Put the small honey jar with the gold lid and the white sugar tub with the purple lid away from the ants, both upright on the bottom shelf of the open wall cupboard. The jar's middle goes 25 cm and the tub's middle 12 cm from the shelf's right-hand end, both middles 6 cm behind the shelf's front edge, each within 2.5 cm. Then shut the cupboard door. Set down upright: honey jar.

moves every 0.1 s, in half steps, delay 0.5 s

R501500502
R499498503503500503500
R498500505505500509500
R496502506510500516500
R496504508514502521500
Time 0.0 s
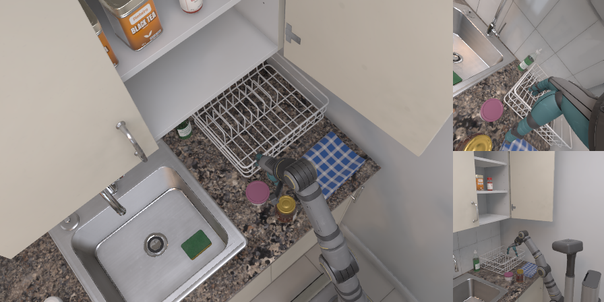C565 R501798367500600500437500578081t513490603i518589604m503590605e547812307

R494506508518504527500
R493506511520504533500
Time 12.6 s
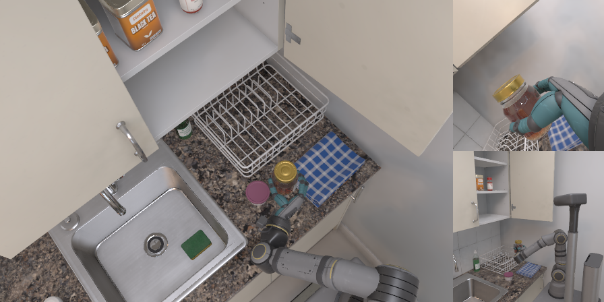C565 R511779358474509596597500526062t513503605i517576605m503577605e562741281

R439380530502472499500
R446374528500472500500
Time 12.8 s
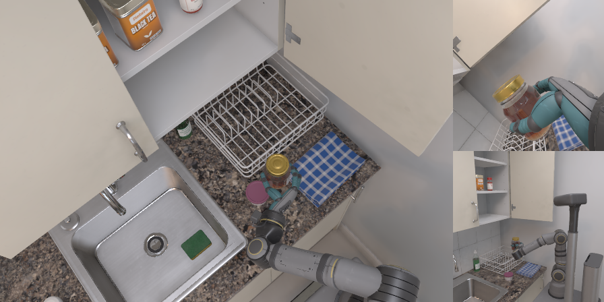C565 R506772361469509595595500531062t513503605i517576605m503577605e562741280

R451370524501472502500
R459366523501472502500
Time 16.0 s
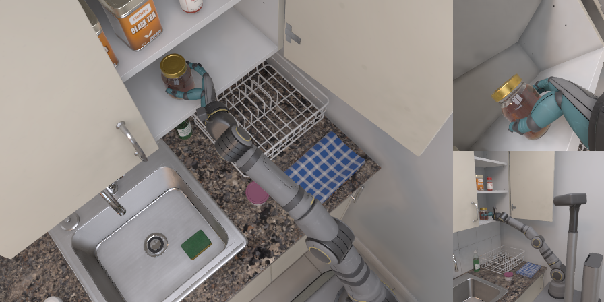C565 R451715397409506541541500591062t514502605i519576605m504577605e534755310

Rt500504500i500497500m500499500
Rt500499500i500501500m500501500
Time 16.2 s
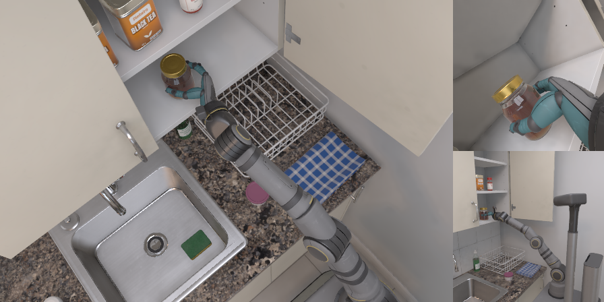C565 R451715397409507541541500591062t512502604i518576605m503577605e533757311

Rt500499500i500501500m500502500
Rt500499500i500502500m500502500
Rt500499500i500502500m500502500
Rt500493500i500507500m500507500
R501500502t500492500m500507500
Ri500505500
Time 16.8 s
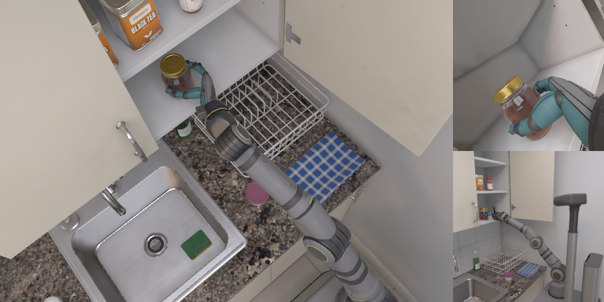C565 R451715397409507541541500591066t512500604i518578605m503579605e533757311

Rt501498500
hold
R504498501t500501500
R519496493
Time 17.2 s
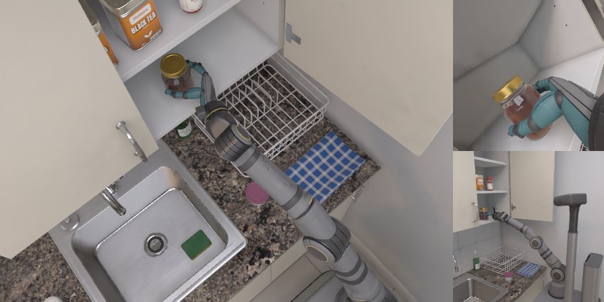C565 R451715397409507541541500591069t512498604i518580605m503581605e533757311

R539496484500502500500
R561494470500504500500
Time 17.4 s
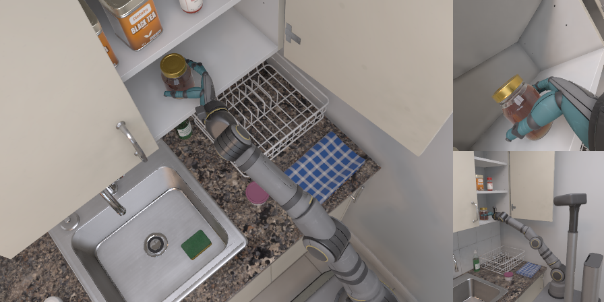C565 R451715397409507541541500591081t512492604i518587605m503586605e533757311

R576494456499508498500
R586496438499518498500
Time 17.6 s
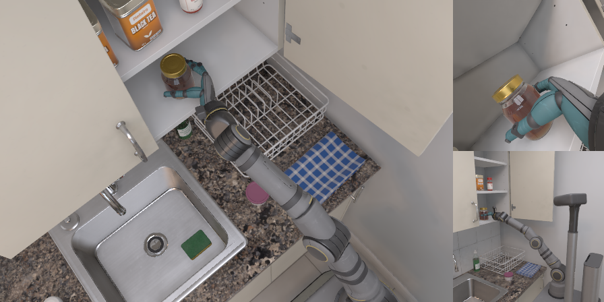C565 R451715397409507541541500591081t513491604i518586605m503587605e533757311

R588506426497526499500
R575538424494534496500
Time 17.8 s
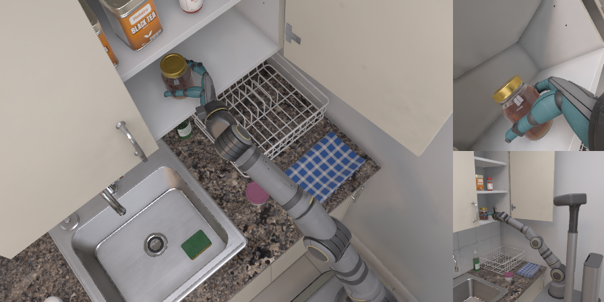C565 R451715397409507541541500591081t513491604i518586605m503587605e534756311

R560574436492538494500
R542604451489536493500
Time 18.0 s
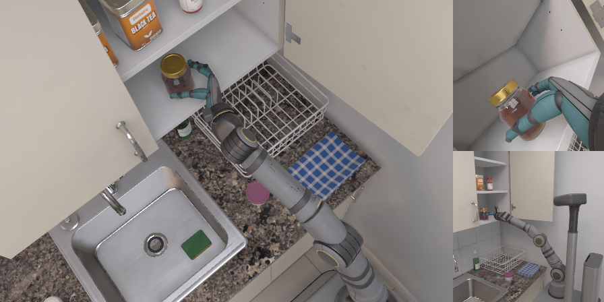C565 R456714395409506542542500591081t513492604i518586605m503587605e540750306

R530618464487534492500
R522626473485530493500
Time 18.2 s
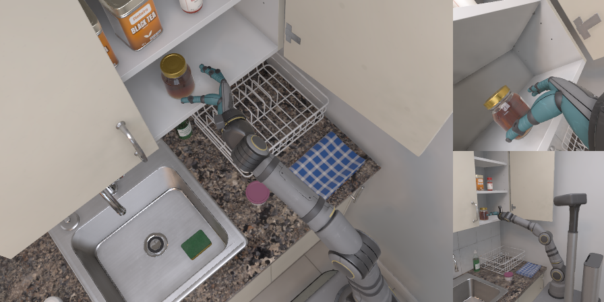C565 R461714392410507544544500590081t512492604i518586605m503587605e547745298

R518630479485528493500
R515632482485526495500
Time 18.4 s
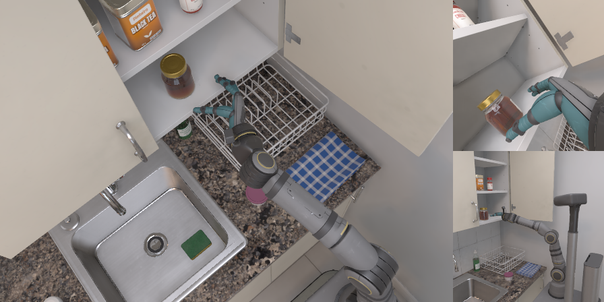C565 R471716383416507553553501584081t512492604i518586605m503587605e554742290

R515632482487524494500
R517632481488524496500
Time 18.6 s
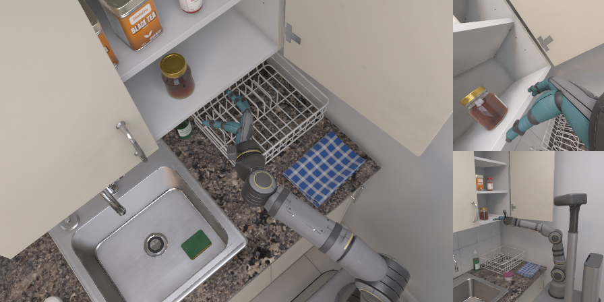C565 R475724378422510562563502578081t512492604i518586605m503587605e558741286

R519630481490522497500
R520630478493520498500
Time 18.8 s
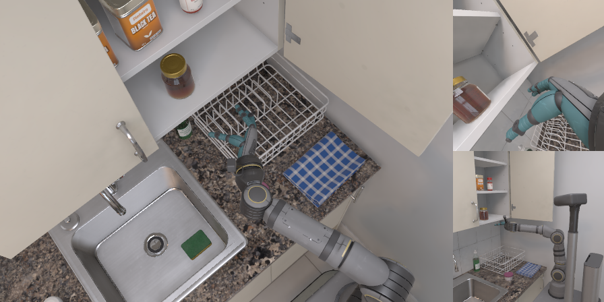C565 R478735376429515569570504572081t512492604i518586605m503587605e559741284

R522630477495520498500
R524630477497518497500
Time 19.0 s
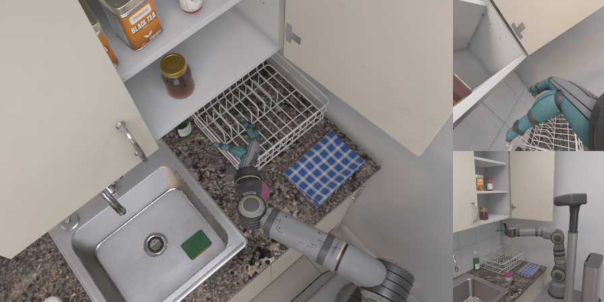C565 R480747374435519573575506566081t512492604i518586605m503587605e559741284

R524630477497518497500
R524628477497516499500
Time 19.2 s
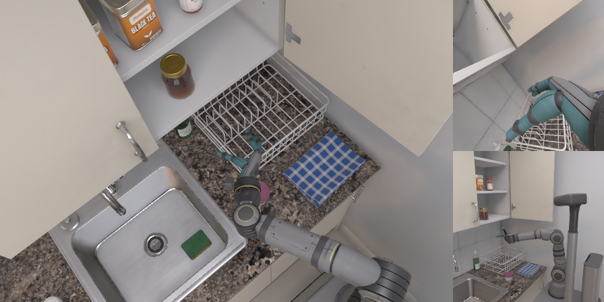C565 R481759372440522577580507560081t512492604i518586605m503587605e558741284

R525628476499516498500
R527628475499516498500
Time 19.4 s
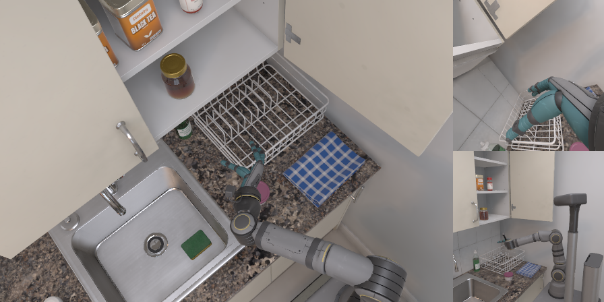C565 R483771370445524580583508555081t512492604i518586605m503587605e556741286

R527628475501516497500
R527628475501516497500
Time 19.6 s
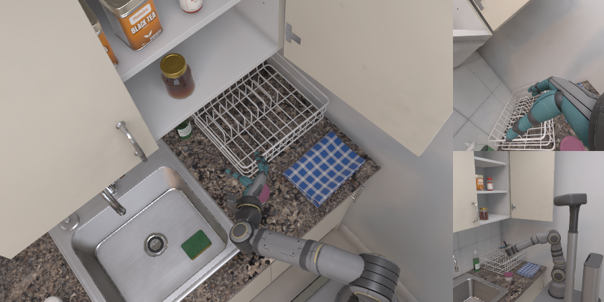C565 R485782368450525583587507550081t512492604i518586605m503587605e553742287

R527624475501514497500
R525612476502512499500
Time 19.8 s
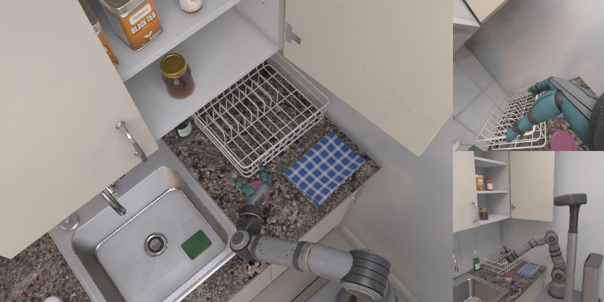C565 R487794366455526585589507545081t512492604i518586605m503587605e548743290

R522598479502510499500
R517580483502508499500
